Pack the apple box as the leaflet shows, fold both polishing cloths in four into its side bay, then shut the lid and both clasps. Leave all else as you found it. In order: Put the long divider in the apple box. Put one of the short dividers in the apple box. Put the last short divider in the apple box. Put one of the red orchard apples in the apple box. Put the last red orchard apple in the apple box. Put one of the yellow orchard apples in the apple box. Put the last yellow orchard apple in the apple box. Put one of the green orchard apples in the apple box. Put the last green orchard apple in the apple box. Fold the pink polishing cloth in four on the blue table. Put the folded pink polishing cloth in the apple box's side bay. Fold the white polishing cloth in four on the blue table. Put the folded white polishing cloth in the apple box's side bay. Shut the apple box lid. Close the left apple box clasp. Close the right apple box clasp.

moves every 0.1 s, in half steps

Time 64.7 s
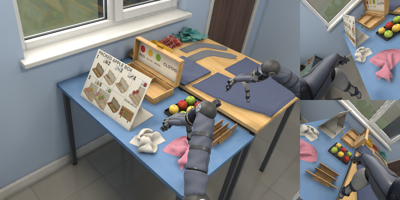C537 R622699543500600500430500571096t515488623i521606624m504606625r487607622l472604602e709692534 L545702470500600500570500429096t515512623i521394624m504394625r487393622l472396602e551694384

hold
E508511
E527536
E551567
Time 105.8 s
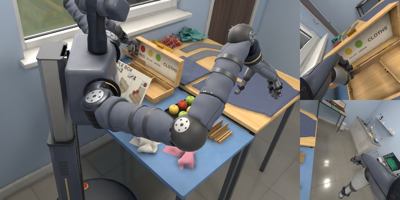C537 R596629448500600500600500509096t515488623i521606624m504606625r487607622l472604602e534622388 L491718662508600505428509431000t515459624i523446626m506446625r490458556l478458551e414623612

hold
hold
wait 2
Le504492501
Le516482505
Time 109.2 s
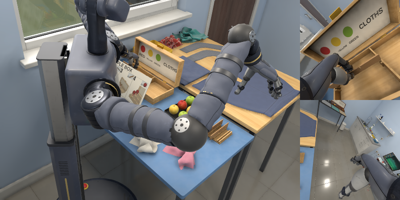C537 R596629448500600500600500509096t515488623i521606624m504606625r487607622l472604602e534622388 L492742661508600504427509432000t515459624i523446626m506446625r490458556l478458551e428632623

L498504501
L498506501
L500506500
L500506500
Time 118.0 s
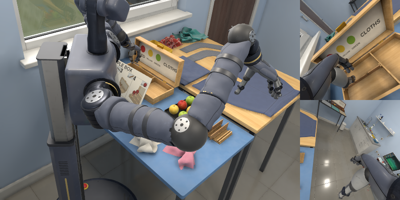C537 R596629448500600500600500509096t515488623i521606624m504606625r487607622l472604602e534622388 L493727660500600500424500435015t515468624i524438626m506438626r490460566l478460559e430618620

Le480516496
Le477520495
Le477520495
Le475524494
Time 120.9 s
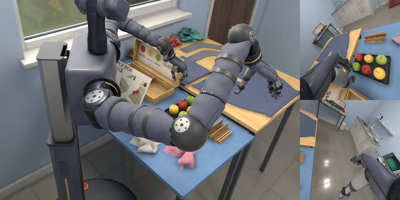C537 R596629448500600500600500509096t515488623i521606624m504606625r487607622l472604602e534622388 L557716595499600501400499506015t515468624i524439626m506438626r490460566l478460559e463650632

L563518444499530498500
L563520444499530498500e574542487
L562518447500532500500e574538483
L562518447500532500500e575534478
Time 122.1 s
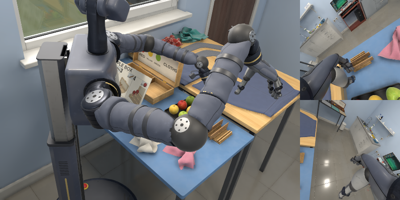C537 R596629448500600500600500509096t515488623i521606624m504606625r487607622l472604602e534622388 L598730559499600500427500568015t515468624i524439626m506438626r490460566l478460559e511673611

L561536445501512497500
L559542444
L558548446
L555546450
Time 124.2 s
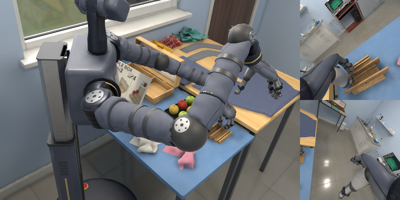C537 R596629448500600500600500509096t515488623i521606624m504606625r487607622l472604602e534622388 L616751543500600500431500572015t515468624i524439626m506438626r490460566l478460559e528683585

L500512500
L500510500
L500510500
L500512500
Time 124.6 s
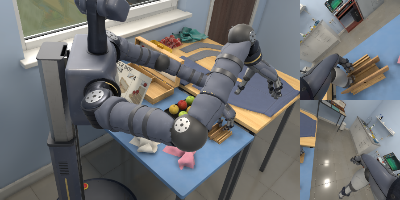C537 R596629448500600500600500509096t515488623i521606624m504606625r487607622l472604602e534622388 L616753544500600500431500572015t515468624i524439626m506438626r490460566l478460559e528684583

L499510498
hold
hold
hold
L499500503t500495500i500506500m500505500
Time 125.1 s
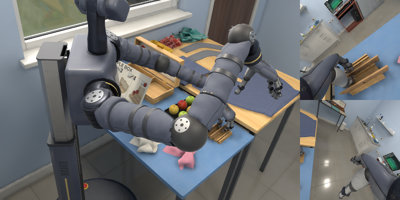C537 R596629448500600500600500509096t515488623i521606624m504606625r487607622l472604602e534622388 L616754543501600500431500572015t515468624i524439626m506438626r490460566l478460559e528684582

hold
Li499507499m500506499
Lt500496500i499507499m500506499
Lt500496500
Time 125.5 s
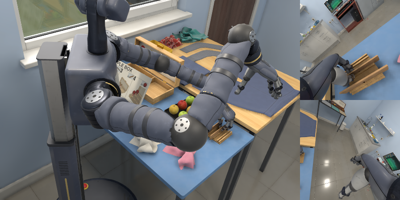C537 R596629448500600500600500509096t515488623i521606624m504606625r487607622l472604602e534622388 L616754544501600500431500572004t515464624i524446626m506444625r490460566l478460559e528685583

Lt500501500i500500499m500504500
Lt501490496i499504498m500503498r500500499
Lt502479491i498509496m500507495r500500497l501500498
Lt503472487i497513494m499510493
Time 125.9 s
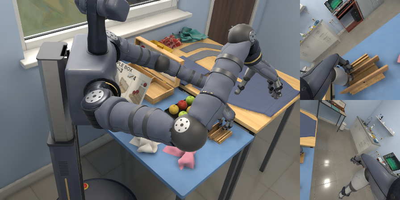C537 R596629448500600500600500509096t515488623i521606624m504606625r487607622l472604602e534622388 L616754544501600500431500572000t515462624i524447625m506447625r490460565l478460559e528684583

Lt503474488r500500497l501499497
Li496513494m499511494r500500497
Lr500500497l500500498
Lr500500497l500500498
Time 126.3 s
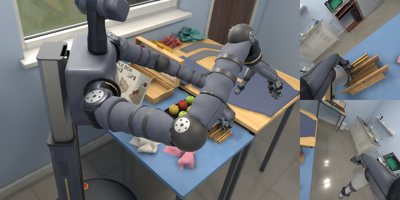C537 R596629448500600500600500509096t515488623i521606624m504606625r487607622l472604602e534622388 L616754544501600500431500572000t515461623i524448625m506447624r490460561l479460555e528685583

hold
Lt503475489r500499497l500499498
hold
hold
L498488501r499499498l500499498
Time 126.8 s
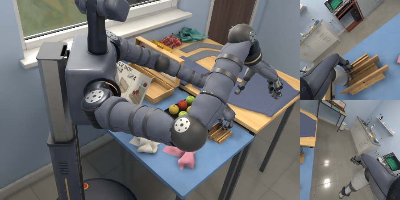C537 R596629448500600500600500509096t515488623i521606624m504606625r487607622l472604602e534622388 L616754544501600500431500572000t515461623i524448625m506447624r490459558l478459553e528685583

L498476501
L500470500
L500468500i496514494r500498499
L500458500
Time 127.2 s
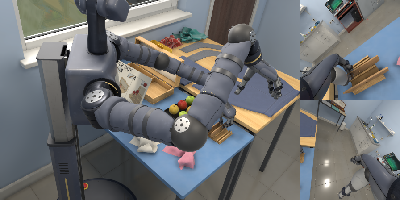C537 R596629448500600500600500509096t515488623i521606624m504606625r487607622l472604602e534622388 L616749544501600500431500572000t515461623i524447625m506447624r490458556l478458551e528682586

L500448500
L499442498
L500444500
L500464500
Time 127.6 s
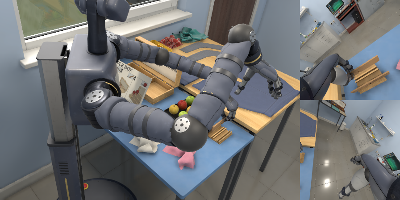C537 R596629448500600500600500509096t515488623i521606624m504606625r487607622l472604602e534622388 L616737544501600501431500572000t515461623i523447625m506447624r490457555l478458551e528678590

L500488500
hold
hold
L472482522500488500500e476484546
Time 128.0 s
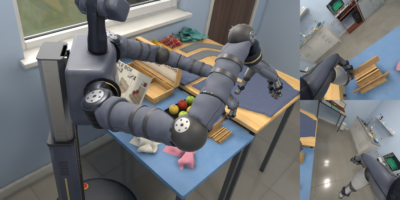C537 R596629448500600500600500509096t515488623i521606624m504606625r487607622l472604602e534622388 L616736544500600501431500572000t515461623i523447625m506447624r490457555l478458551e528677590

L442464545500474500500
L427456557498468501500
L425458553498470501500
L429458552501470502500
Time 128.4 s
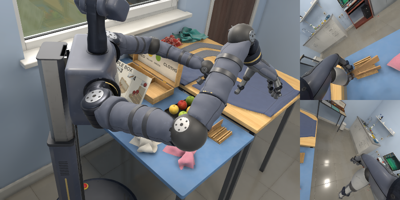C537 R596629449500600500600500509096t515488623i521606624m504606625r487607622l472604602e534622388 L603727554501600500417501556000t515461623i523447625m506447624r490457555l478458551e515672608

L430460549501470502500
L433460551501470502500
L433464551499470503500
L438470547498468501500
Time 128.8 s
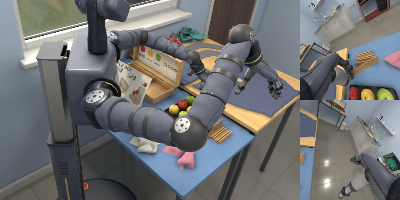C537 R596629448500600500600500509096t515488623i521606624m504606625r487607622l472604602e534622388 L588719565500600500407500536000t515461623i523447625m506447624r490457555l478458551e500666621

L445480542500466500500
L452488538501464502500
L455492535501464502500
L455492535501466502500
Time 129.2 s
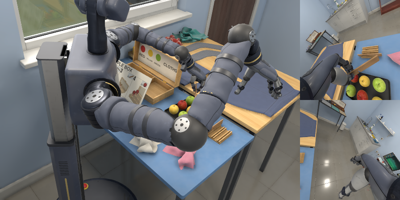C537 R596629448500600500600500509096t515488623i521606624m504606625r487607622l472604602e534622388 L578716573500600500401500514000t515461623i523447625m506447624r490457555l478458551e489663626

L454492537501466502500
L454492537500464500500
L453492535500464500500
L455492535500464500500
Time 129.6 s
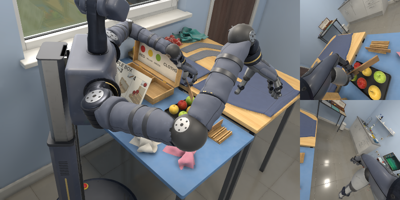C537 R596629448500600500600500509096t515488623i521606624m504606625r487607622l472604602e534622388 L567714581500600500401500484000t515461623i523447625m506447624r490457555l478458551e480659629

L455492535501464502500
L453492535501464502500
L454492537500464500500
L453492535500466500500
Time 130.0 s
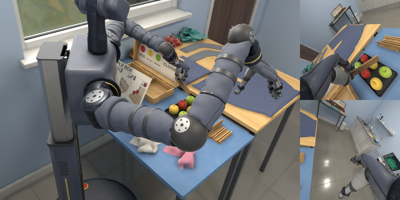C537 R596629448500600500600500509096t515488623i521606624m504606625r487607622l472604602e534622388 L557712589500600500409500458000t515461623i523447625m506447624r490457555l478458551e472655631

L455492535501466502500
L457494534501464502500
L457498534501464502500
L457500536500464500500
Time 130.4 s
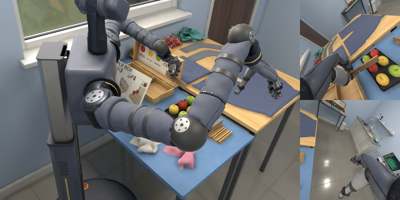C537 R596629448500600500600500509096t515488623i521606624m504606625r487607622l472604602e534622388 L548711596500600500422500438000t515461623i523447625m506447624r490457555l478458551e466651632

L459500533500464500500
L459500533501464502500
L459500533501466502500
L459500533500466500500
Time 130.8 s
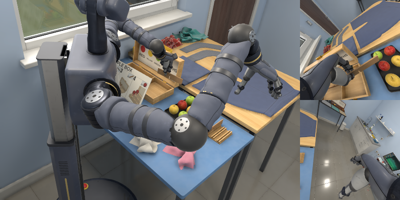C537 R596629448500600500600500509096t515488623i521606624m504606625r487607622l472604602e534622388 L539711603500600500441500419000t515461623i523447625m506447624r490457555l478458551e461648632

L459500533500464500500
L459500533501464502500
L459500533501464502500
L459500535500464500500
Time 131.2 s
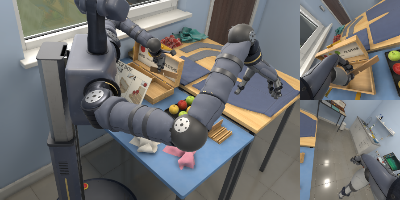C537 R596629448500600500600500509096t515488623i521606624m504606625r487607622l472604602e534622388 L529711612500600500468500405000t515461623i523447625m506447624r490457555l478458551e456644632

L459500533500464500500
L459500533500464500500
L459500535500466500500e475490496
L457500536499466503500
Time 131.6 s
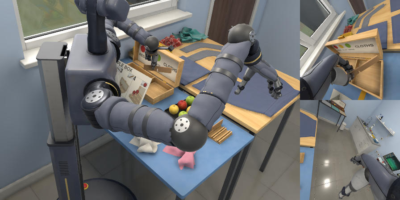C537 R596629448500600500600500509096t515488623i521606624m504606625r487607622l472604602e534622388 L520711619500600500494500400000t515461623i523447625m506447624r490457555l478458551e450641631

L454502539501464502500
L449508547502464499500
L446512557502464499500
L441516563502464499500
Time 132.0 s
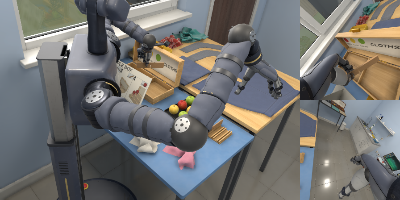C537 R596629448500600500600500509096t515488623i521606624m504606625r487607622l472604602e534622388 L509713629500600501521501402000t515461623i523447625m506447624r490457555l478458551e444636629

L440518565502464499500
L438518566502464499500
L439516568504466499500
L441516567504466499500e473490490
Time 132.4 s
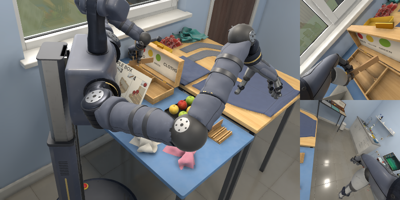C537 R596629448500600500600500509096t515488623i521606624m504606625r487607622l472604602e534622388 L496717644501600502546502411000t515461623i523447625m506447624r490457555l478458551e437631627

L442518564502466499500t503476489
L448520558502468499500
L456526549503472501500
L470532536503484501500
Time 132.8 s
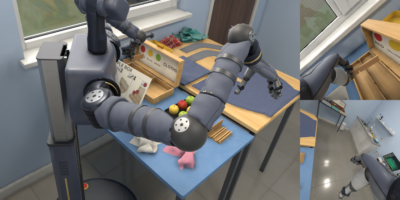C537 R596629448500600500600500509096t515488623i521606624m504606625r487607622l472604602e534622388 L485721657500600504566503424000t515461623i523447625m506447624r490457555l478458551e435630626

L484538522
L493540517
L494542515
L494542513
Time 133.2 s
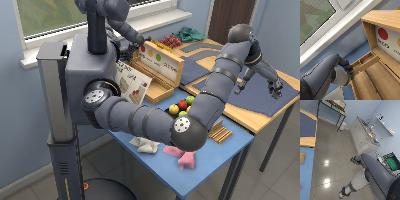C537 R596629448500600500600500509096t515488623i521606624m504606625r487607622l472604602e534622388 L482730661500600504567503426000t515461623i523447625m506447624r490457555l478458551e438633627

L494542515
L494542515
L496540512
L498524507
